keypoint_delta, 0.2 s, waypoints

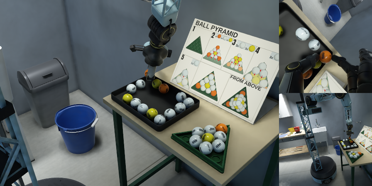R 26 657 1140, -16 90 40, 11 -38 92, 36, tips 0 -31 176, 30 109 169, 0 29 178, -30 110 168. Camera 736, -2 56 83, 100 3 0

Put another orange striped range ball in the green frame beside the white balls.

R508478471506498506505512479t500508498i500495503m500490497r500492505
